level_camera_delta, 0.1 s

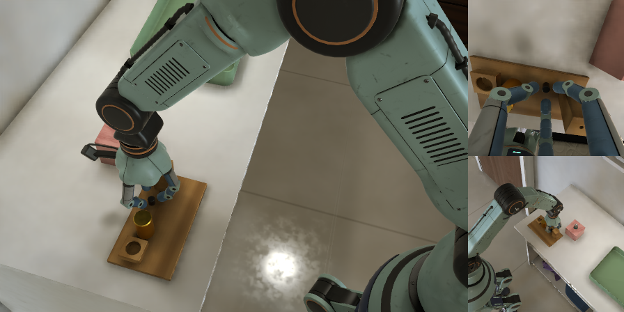R -124 692 424, 0 100 -1, 57 0 82, 26, tips 0 -21 146, 18 11 146, -18 10 147. Base. Camera 733, 4 80 60, 100 -5 0

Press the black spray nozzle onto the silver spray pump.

R500514501500500500492t500503500i496498500m504498500 B500500500
